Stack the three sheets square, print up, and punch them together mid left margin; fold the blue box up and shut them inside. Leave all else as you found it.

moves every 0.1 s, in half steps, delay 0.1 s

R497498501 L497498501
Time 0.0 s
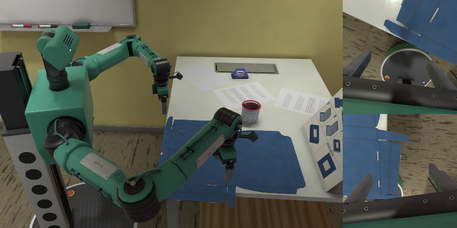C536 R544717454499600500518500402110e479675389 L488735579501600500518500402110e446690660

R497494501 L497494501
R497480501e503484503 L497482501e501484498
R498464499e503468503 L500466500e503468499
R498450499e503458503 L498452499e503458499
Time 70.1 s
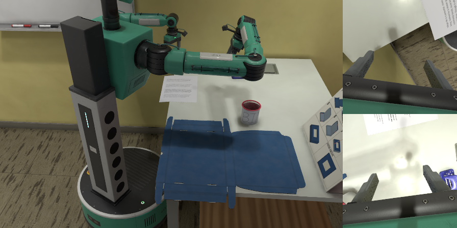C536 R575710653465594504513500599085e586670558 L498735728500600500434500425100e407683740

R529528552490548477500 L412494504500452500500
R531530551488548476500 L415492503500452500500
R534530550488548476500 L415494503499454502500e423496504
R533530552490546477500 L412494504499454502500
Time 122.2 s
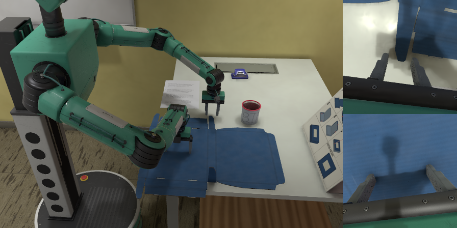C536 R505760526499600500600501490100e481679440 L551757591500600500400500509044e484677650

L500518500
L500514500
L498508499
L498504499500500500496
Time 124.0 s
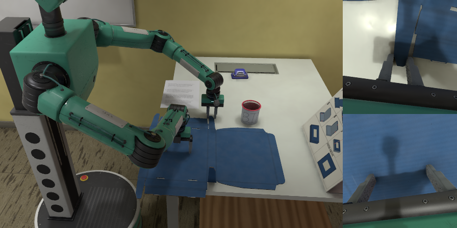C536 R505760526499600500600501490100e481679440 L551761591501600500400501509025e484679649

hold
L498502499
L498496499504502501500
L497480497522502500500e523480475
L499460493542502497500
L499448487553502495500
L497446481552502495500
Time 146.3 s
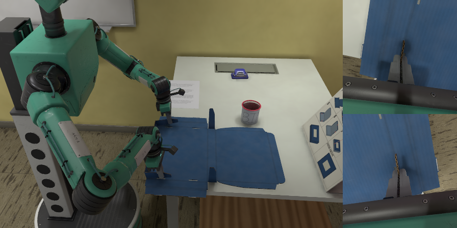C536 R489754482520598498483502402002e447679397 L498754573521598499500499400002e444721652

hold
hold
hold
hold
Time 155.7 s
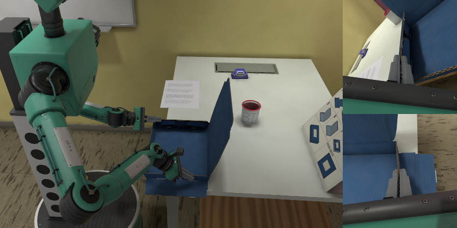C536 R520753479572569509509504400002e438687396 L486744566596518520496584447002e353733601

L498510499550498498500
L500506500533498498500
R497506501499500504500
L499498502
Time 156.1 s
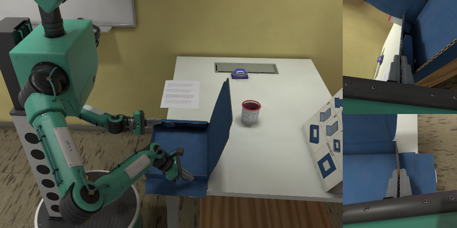C536 R520753479572569509509504400002e437687396 L486745565596509525498596472002e355735601

hold
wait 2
L499500504
L498500506
hold
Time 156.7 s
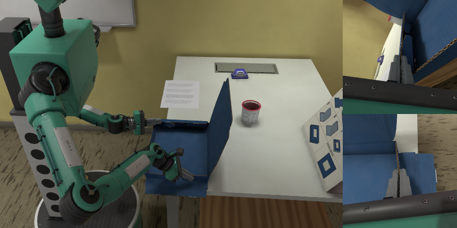C536 R520753479572569509509504400002e437688396 L486745565596510525498596472002e355735601

L499500504
hold
hold
R497506501499500504540
R497506501499500504540
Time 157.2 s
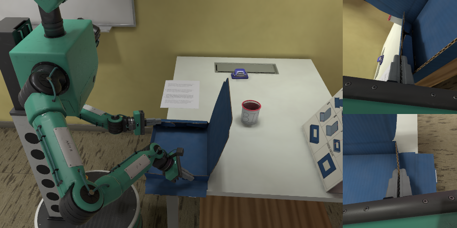C536 R520753479572569509509504400002e437687396 L486746566596509525498596471002e355735602

R499500502499500504540
R499498502497500501524
hold
hold
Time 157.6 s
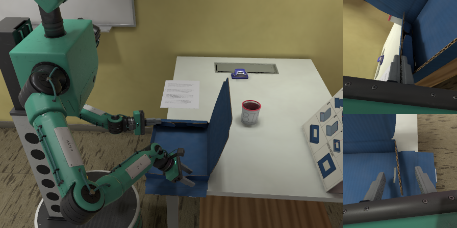C536 R520754479570570509509503400060e438688396 L486745566596509525498596472002e355735602

R479494498500504500500
R447488494499510502500
R420486490499514504500
R410486488497514503500e467500485
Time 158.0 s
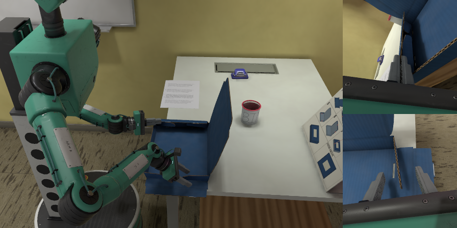C536 R515753478570571506506503400060e436688395 L486746566596509525498596472002e355735602

R412486489497516503500e471500486 L499498502502500501500
R414486489497516503500e470502488
R432490492497512503500e477504493
R465494497
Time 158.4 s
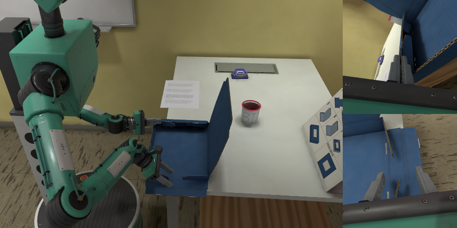C536 R497751475569573497495501400060e429688391 L486745566596509525498596472002e355735602

hold
L499500502
R499498502500500500460
R499498502500500500460
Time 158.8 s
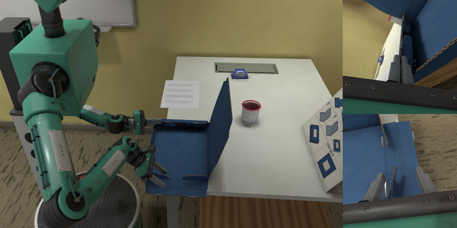C536 R492750474568573495492500400060e427688391 L487745566596509525498596472002e355735602

R499498502500500500460
R499498502500500500467
hold
hold
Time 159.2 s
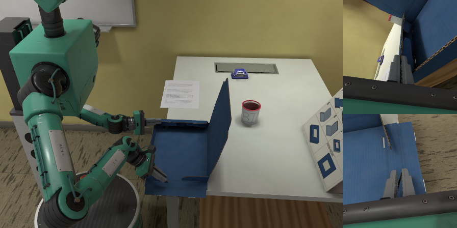C536 R493750474568573495492500400000e427688391 L486745566597509524498596472002e355735602

R501504503500500506500
R506512507502500516500
R511518511503500525500
R511520511502500527500
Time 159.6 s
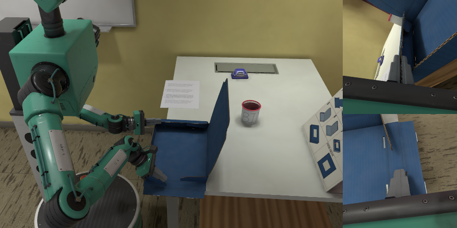C536 R493751475564577495492500400000e429688392 L486745566597509524498596472002e355735602

R510518513502500527500
R509518510502500527500
R505516509502500522500
R503514508
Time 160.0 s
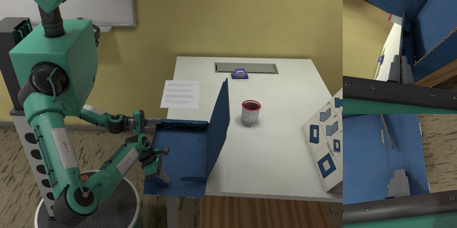C536 R495754476548588496492500400000e435687394 L486745566596509525498596472002e355735601

hold
R497498501
hold
R499478504
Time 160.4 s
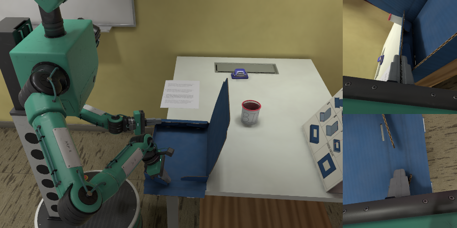C536 R496756477544590497492500400000e436688395 L486745566596509525498596472002e355735601

R499440508e513476494
R507426531501500503540e537478510
R519446570503500510540e568502544
R527470601503500514540e592522577 L499500497
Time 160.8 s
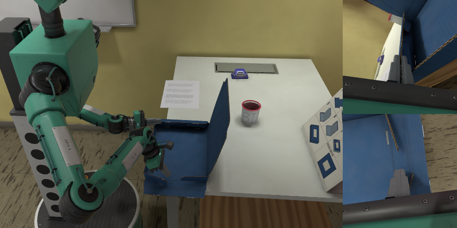C536 R496747480543590497492501400000e439685395 L486745566596509525498596472002e355735601

R528478612502502516525e597524590 L498500488
R525480611500502517500 L497498486
R520480611498504516500
R518482611494504515500 L496498499
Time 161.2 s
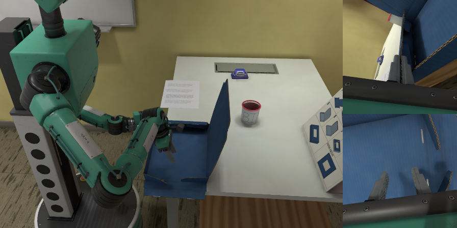C536 R502742501532595498492501400046e458689413 L486746564596510525498596472002e355735600

R518486611492504514500e575508620
R519488609490506513500e568500626
R521490610489506513500e560498631
R522494608485504511500e549496636
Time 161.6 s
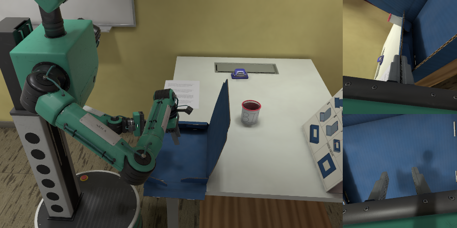C536 R506739524522597492488494401046e474691438 L486745563596510525498596472002e355735600

R524498607483502510500e540490638
R527500605481500510500e537468640
R531502605482500508500e532452642
R537502603481498505500e518454645
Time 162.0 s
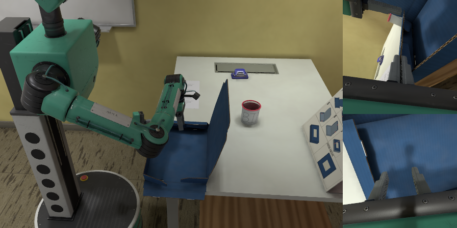C536 R511739547513597479487481403046e483688467 L486745564596510525498596472002e355735600

R540506600479496504500
R532504577484496502500
R516502536
R505500504499498497500
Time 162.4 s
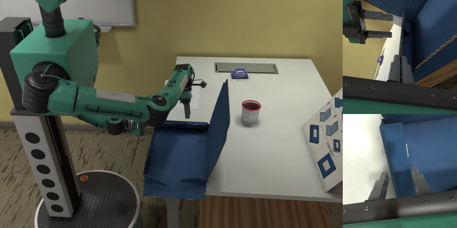C536 R519740567509593465490466406046e484681497 L486746564596510525498596472002e355735600

hold
hold
hold
hold
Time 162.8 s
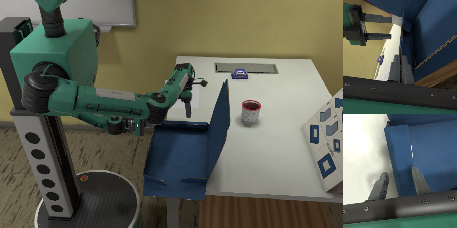C536 R519740568511593465490466407046e484680499 L486745564596510525498596472002e355735600

R501498498
hold
hold
hold
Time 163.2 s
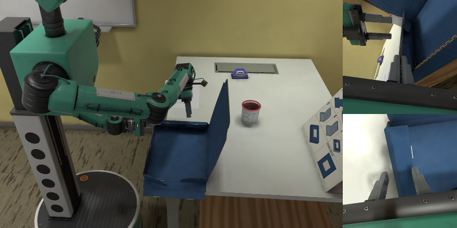C536 R520740568511593465491466407046e484680499 L486745564596510525498596472002e355735600

R497514501498500499500
R496532505496500500500
R495542507
R497536507496500500500
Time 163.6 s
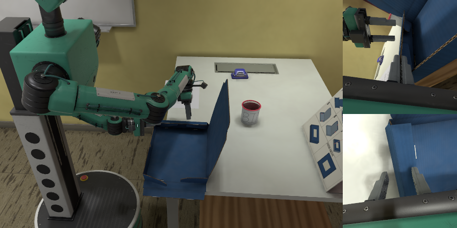C536 R519745569510592463491464407046e483682501 L486746564596510525498596472002e355735600

R499522502 L499492497
L499486497502500501518
hold
L496492499
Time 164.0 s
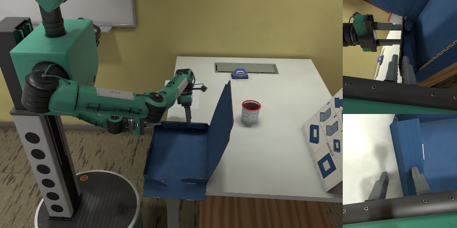C536 R520749569510592461491462408046e481684504 L486744564596511525497596472018e355735599

hold
L494498498501500498500
L477496493
L454494486
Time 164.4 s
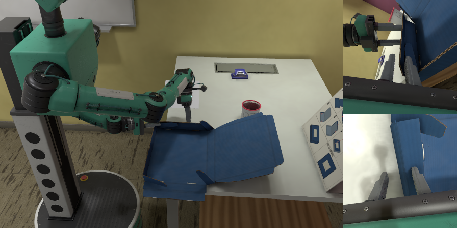C536 R520748570510591461491462408046e481684505 L485744563596510525498596472020e355734599

L442492483
L446492485
L465496490
hold
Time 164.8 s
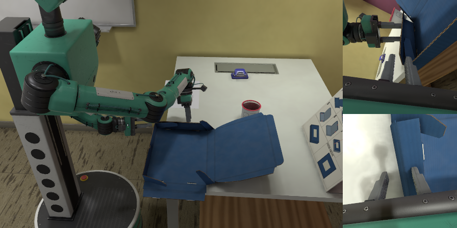C536 R520748570510591461491462408046e481684505 L474743561596510525498596472020e348731601

L498498499
hold
L500498500497500501495
L504500501480500501500
